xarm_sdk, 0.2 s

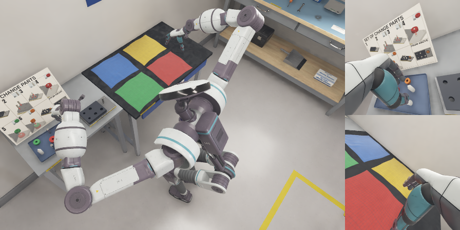R 544 -630 959, 0 0 -100, 100 0 0, 119, tips 21 -14 152, 30 130 154, 6 130 155. L 768 302 972, 0 -1 -100, -98 -18 0, 37, tips 21 -30 153, 30 -87 154, 6 -87 154. Base. Camera -53 646 2158, 21 -50 -84, -87 -48 7
right.set_servo_cartesian([543.7, -630.4, 959.3, 179.9, -0.1, 90.0])
right.set_gripper_position(850)
right.move_thumb(21.3, -13.6, 151.9)
right.move_index(30.0, 129.6, 153.6)
right.move_middle(5.7, 130.3, 154.5)
left.set_servo_cartesian([767.9, 302.3, 971.6, -179.9, -0.4, -79.6])
left.set_gripper_position(262)
left.move_thumb(20.9, -29.8, 152.8)
left.move_index(29.7, -86.6, 154.5)
left.move_middle(5.9, -87.0, 154.2)
base.move(0.0, 0.0, 0.0)

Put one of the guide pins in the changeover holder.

right.set_servo_cartesian([543.6, -630.3, 958.9, 180.0, 0.0, 90.0])
right.move_thumb(21.2, -13.5, 151.9)
left.set_servo_cartesian([773.7, 344.5, 971.6, -179.9, -0.4, -78.5])
left.move_thumb(20.9, -29.6, 152.8)
left.move_index(29.6, -86.9, 154.5)
left.move_middle(5.1, -86.9, 154.2)
base.move(-0.2, 0.0, 0.0)
